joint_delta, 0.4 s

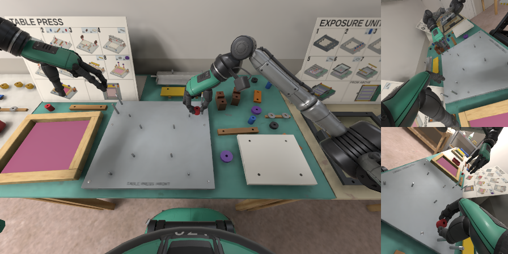R joints 61 31 -49 100 83 -82 -37, 471 -22 82, -1 0 -100, -1 100 0, 12, tips 15 32 124, 24 60 125, 7 60 125, -10 43 56, -22 42 51. L joints 48 62 -17 94 100 -95 -53, 480 328 158, 0 0 -100, -26 97 0, 96, tips 15 12 123, 24 -105 124, 6 -106 125, -10 -40 66, -21 -39 60. Torso joints 222. Base. Head 0 46. Camera 144 0 441, 57 0 -82, 0 -100 0

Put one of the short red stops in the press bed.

R509453479446475518488488t501516495i498491497m500493497r500500500l501500500 L499500501500501500499500t500500500i499500500m500500500r500499501l501501501 B500500500
